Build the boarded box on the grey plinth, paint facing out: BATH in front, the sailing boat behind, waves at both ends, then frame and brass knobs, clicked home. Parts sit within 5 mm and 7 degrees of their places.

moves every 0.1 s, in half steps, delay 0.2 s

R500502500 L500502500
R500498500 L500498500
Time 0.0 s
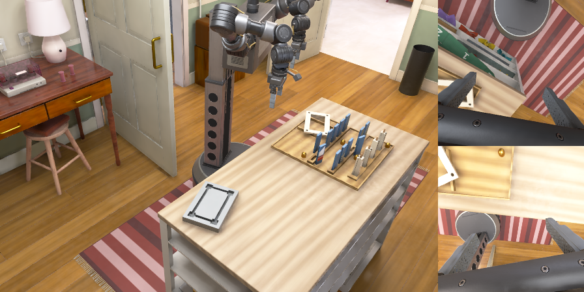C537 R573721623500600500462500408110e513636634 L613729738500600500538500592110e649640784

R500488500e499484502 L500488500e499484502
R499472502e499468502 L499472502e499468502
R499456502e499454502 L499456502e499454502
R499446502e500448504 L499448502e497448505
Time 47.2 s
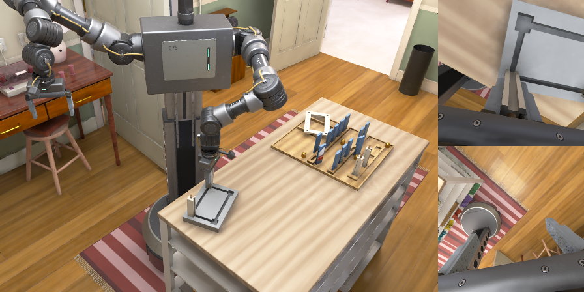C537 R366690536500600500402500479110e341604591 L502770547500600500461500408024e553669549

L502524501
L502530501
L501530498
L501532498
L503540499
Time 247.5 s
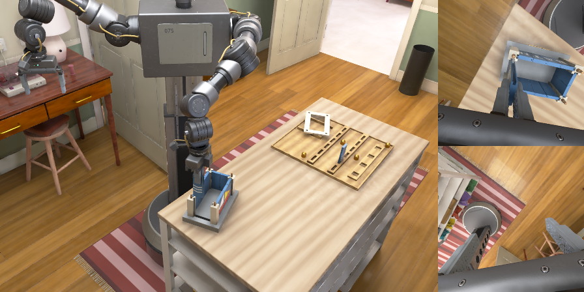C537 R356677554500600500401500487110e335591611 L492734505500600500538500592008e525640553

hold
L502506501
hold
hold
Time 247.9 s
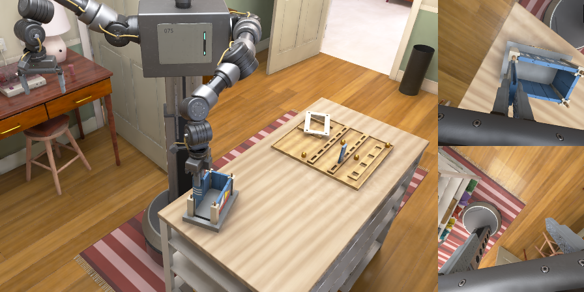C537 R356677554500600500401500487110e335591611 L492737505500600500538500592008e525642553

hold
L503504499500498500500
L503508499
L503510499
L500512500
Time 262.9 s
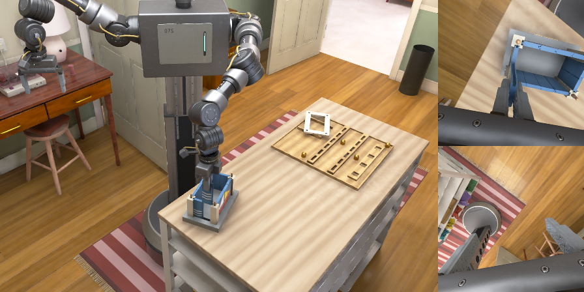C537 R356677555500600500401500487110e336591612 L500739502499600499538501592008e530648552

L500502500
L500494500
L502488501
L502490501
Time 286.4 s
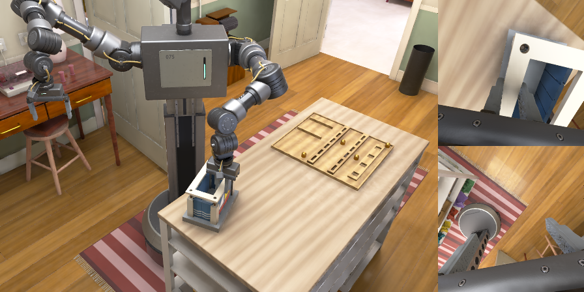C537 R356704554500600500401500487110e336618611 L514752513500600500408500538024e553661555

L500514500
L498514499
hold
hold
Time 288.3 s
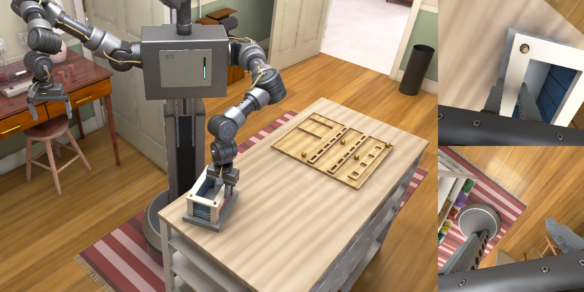C537 R356704554500600500401500487110e336618611 L514759513500600500407500537024e553666554

hold
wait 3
L500498500
L500482500
L503462504
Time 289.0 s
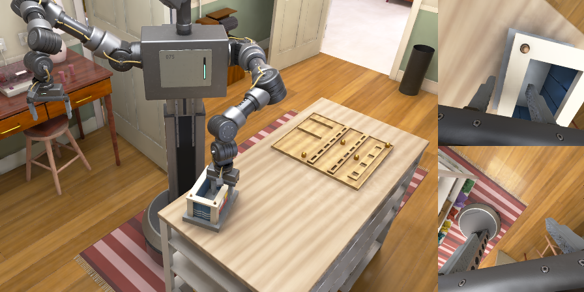C537 R356704554500600500401500487110e336618611 L514759513500600500407500537051e553666554

L515444515
L530438529500500500480
L553452550500502500500
L572474569500504500500
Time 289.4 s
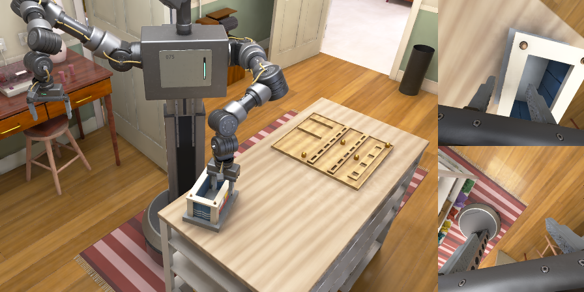C537 R356704554500600500401500487110e336618611 L514754513500600500407500537051e555661555

L583498579500506500500
L585512580500508500500
L583522579502508501500e595500547
L583526579503508499500
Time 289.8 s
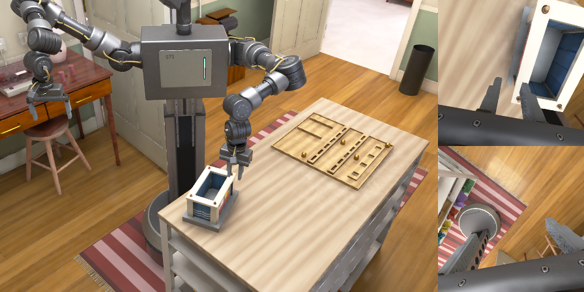C537 R356704554500600500401500487110e336618611 L527745526500600499408501540031e573655561

L580528580503510499500
L582530581500510500500
L583530579500510500500
L585528580502510501500
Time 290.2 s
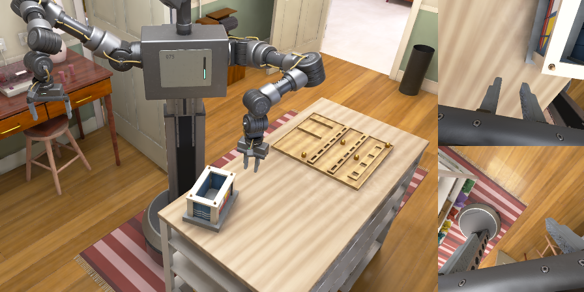C537 R356704554500600500401500487110e336618611 L544750542500600500411500545031e591657571

L583528579502510501500
L581528578500508500500e570516582
L581528578501508498500
L581528578501510498500
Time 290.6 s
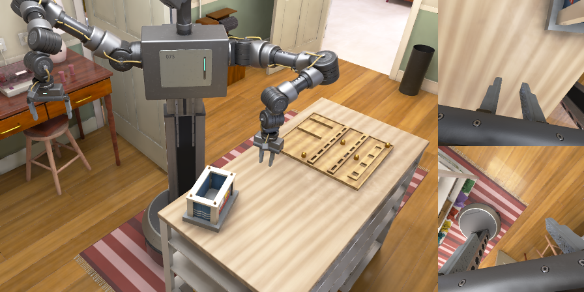C537 R356704554500600500401500487110e336618611 L561755558500600500414500551031e608661586

L582530581500510500500
L582528581500510500500
L583528579500510500500
L583528579500510500500
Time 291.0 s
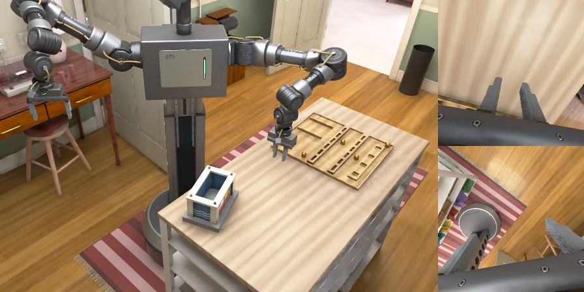C537 R356704554500600500401500487110e336618611 L577760574500600500418500557031e622666605

L581528578501508498500
L581528578501508498500
L579528577500508500500
L575526573500506500500
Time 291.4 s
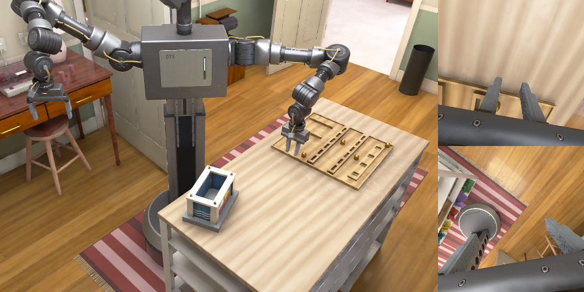C537 R356704554500600500401500487110e336618611 L593766590500600500422500562031e631673631

L559522556
L540516536
L520508517
hold
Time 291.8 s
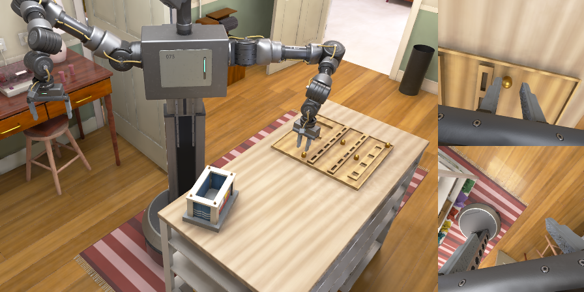C537 R356704555500600500401500487110e336618611 L608770604500600500424500565031e632679654

hold
hold
hold
L500516500
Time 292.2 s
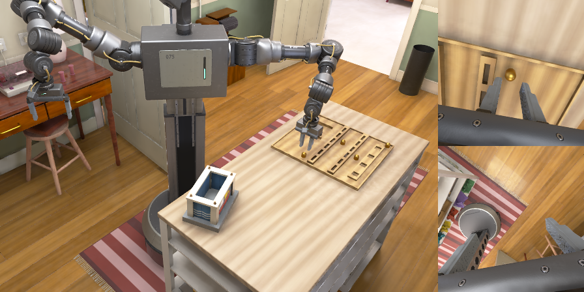C537 R356704554500600500401500487110e336618611 L611771606500600500424500565031e632680658

L501530498
L501546498
L501552498
L500546500
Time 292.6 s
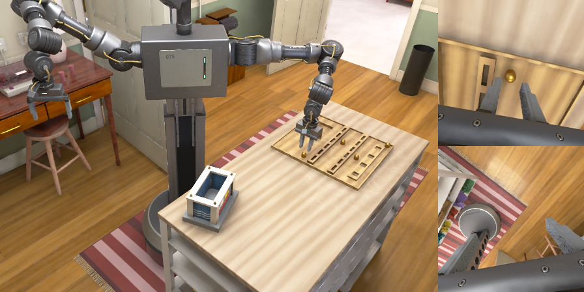C537 R356704555500600500401500487110e336618611 L611774606500600500424500565031e632680657

L500536500
L500520500
hold
hold
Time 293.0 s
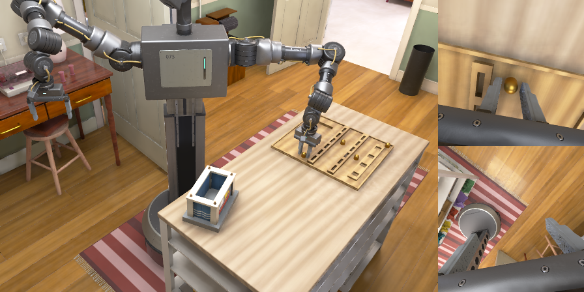C537 R356704554500600500401500487110e336618611 L611782606500600500424500565031e632680652

L500502500500500500469
L500502500
hold
hold
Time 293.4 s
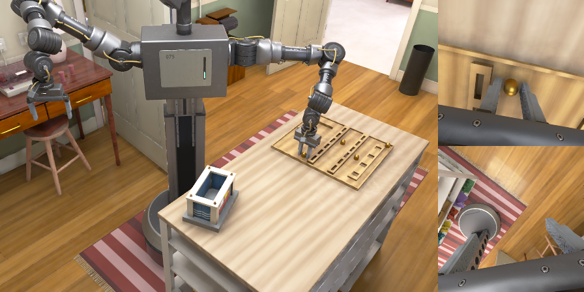C537 R356704554500600500401500487110e336618611 L611783606500600500424500565031e632680652

hold
hold
L500482500
L496458498
L485434485
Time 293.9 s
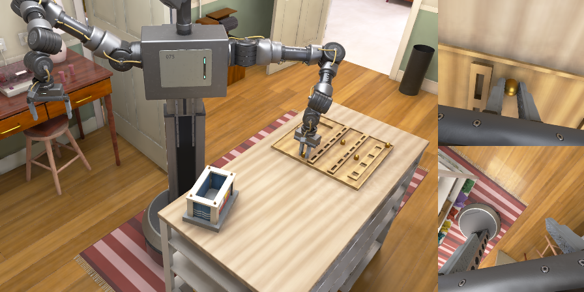C537 R356704554500600500401500487110e336618611 L611783606500600500424500565021e632680652

L471420469
L458430455
L451448447
L447466445
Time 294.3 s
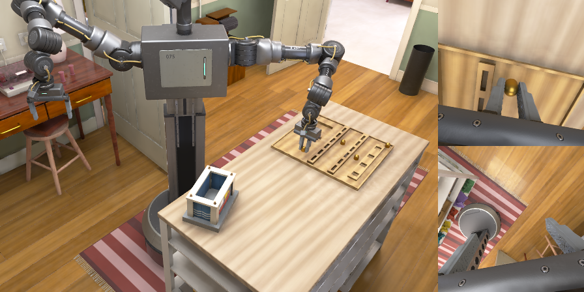C537 R356704555500600500401500487110e336618611 L608771603500600499424501565021e632679653

L446474443e496486412
L445480442
L442484443
L442488443e477472405
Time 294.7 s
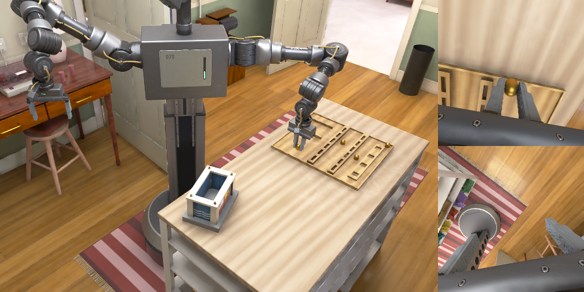C537 R356704554500600500401500487110e336618611 L598762592500600500424500565021e632675638

L443488441
L443488441
L443490441e463466411
L442490443e458464413
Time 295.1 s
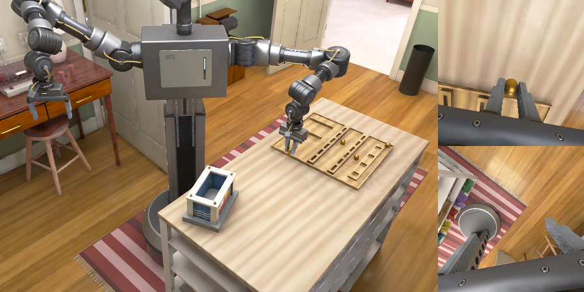C537 R356704554500600500401500487110e336618611 L588760582500600500424500565021e628671619

L445488442e458470421
L443490441
L443490441
L443490441
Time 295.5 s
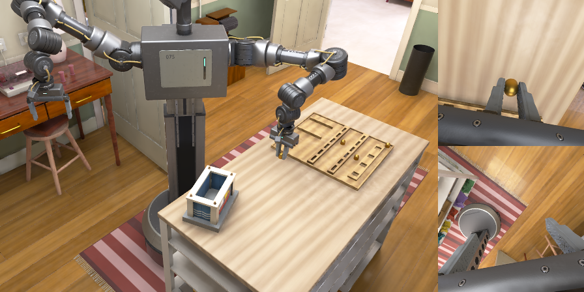C537 R356704554500600500401500487110e336618611 L575757569500600500424500565021e620665601

L443490441
L445490442
L445490442
L443488441
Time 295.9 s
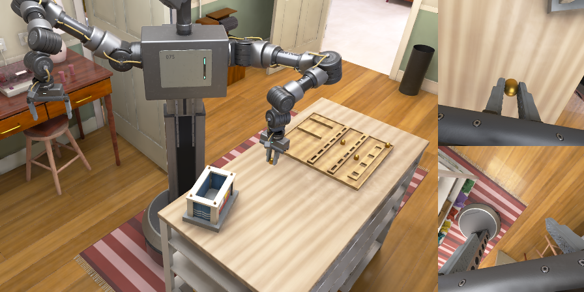C537 R356704554500600500401500487110e336618611 L565755558500600500424500565021e610663587

L442490443e439480448
L444490444e433466451
L445488442e431466455
L444488439e432476458
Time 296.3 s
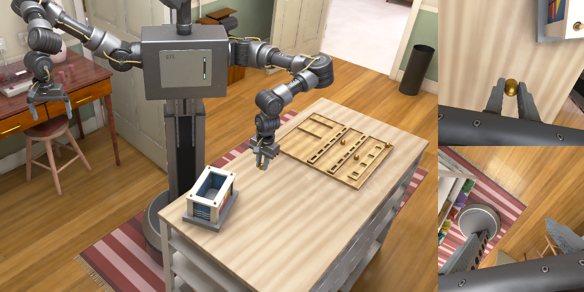C537 R356704554500600500401500487110e336618611 L552752545500600500424500565021e599661576

L443490441
L443490441
L443490441
L445488442
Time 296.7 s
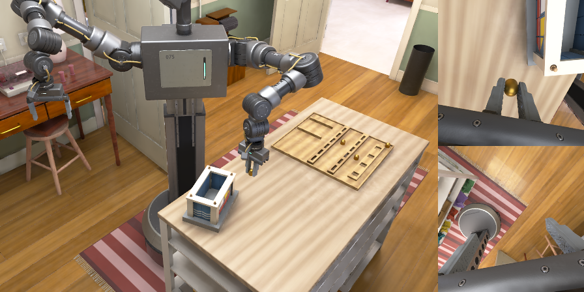C537 R356704554500600500401500487110e336618611 L542750535500600500424500565021e585656567

L444490444
L442490443
L443490441
L443488441
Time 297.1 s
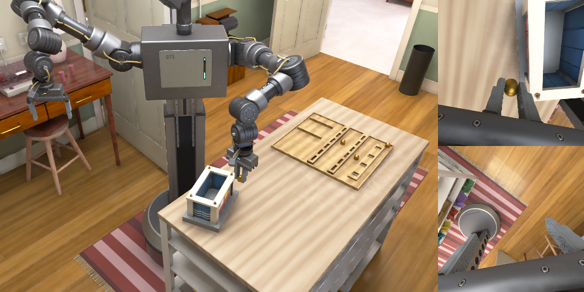C537 R356704554500600500401500487110e336618611 L531747523500600500424500565021e571656560

L443490441
L443490441
L446490443
L455490452
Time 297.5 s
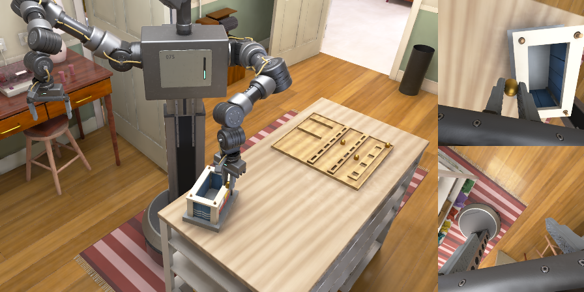C537 R356704554500600500401500487110e336618611 L519745511500600500424500565021e554656556

L465494464
L482498479
hold
hold
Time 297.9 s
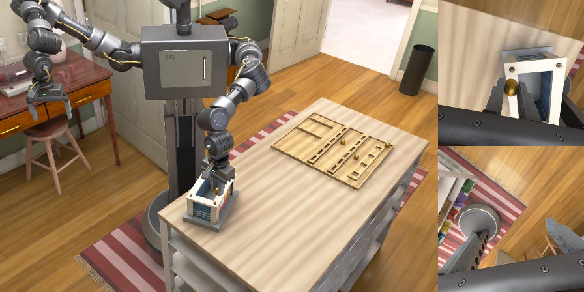C537 R356704554500600500401500487110e336618611 L508742500500600500424500565021e536658554

L502502501
hold
L499510502
L499524502
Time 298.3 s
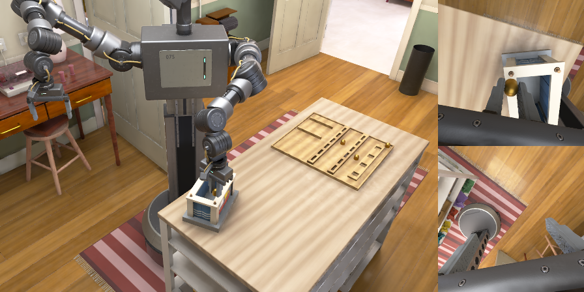C537 R356704554500600500401500487110e336618611 L507742499500600500424500565021e534659554

L500536500
L500538500
L500536500
L502530501
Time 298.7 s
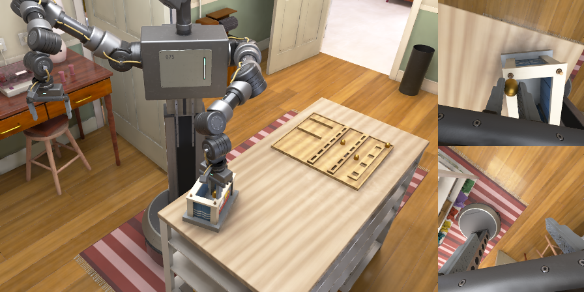C537 R356704554500600500401500487110e336618611 L507746499500600500424500565021e534661553

L502524501
L500522500
L500518500
hold
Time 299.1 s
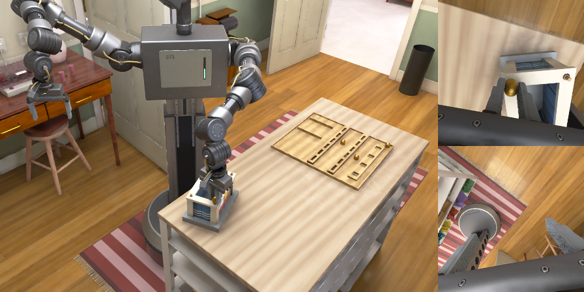C537 R356704554500600500401500487110e336618611 L507752499500600500424500565021e534665553

hold
hold
L500512500
L500522500
L500532500
